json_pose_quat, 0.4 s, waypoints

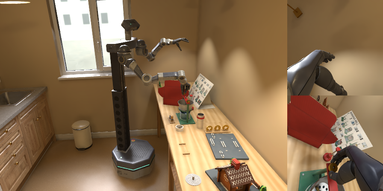R 611 -77 228, 0 0 -100, 20 98 0, 21, tips 15 27 124, 24 62 126, 6 64 125, -10 43 56, -22 41 51. L 520 420 598, 73 22 -64, -62 -19 -76, 96, tips 15 12 123, 21 -106 124, 4 -106 125, -13 -107 122, -28 -104 102. Base. Camera 907 -1926 942, -33 87 -37, 94 34 -4
{"right": {"position": [0.611, -0.077, 0.228], "rotation": [0.001, -0.101, -0.995, 0.000], "gripper": 0.021, "thumb": [0.015, 0.027, 0.124], "index": [0.024, 0.062, 0.126], "middle": [0.006, 0.064, 0.125], "ring": [-0.010, 0.043, 0.056], "little": [-0.022, 0.041, 0.051]}, "left": {"position": [0.520, 0.420, 0.598], "rotation": [0.339, -0.728, 0.540, -0.250], "gripper": 0.096, "thumb": [0.015, 0.012, 0.123], "index": [0.021, -0.106, 0.124], "middle": [0.004, -0.106, 0.125], "ring": [-0.013, -0.107, 0.122], "little": [-0.028, -0.104, 0.102]}, "base": [0.000, 0.000, 0.000]}

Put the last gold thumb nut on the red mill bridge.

{"right": {"position": [0.611, -0.077, 0.227], "rotation": [0.001, -0.204, -0.979, 0.001], "gripper": 0.006, "thumb": [0.017, 0.041, 0.120], "index": [0.023, 0.055, 0.124], "middle": [0.006, 0.058, 0.122], "ring": [-0.011, 0.043, 0.055], "little": [-0.021, 0.041, 0.051]}}
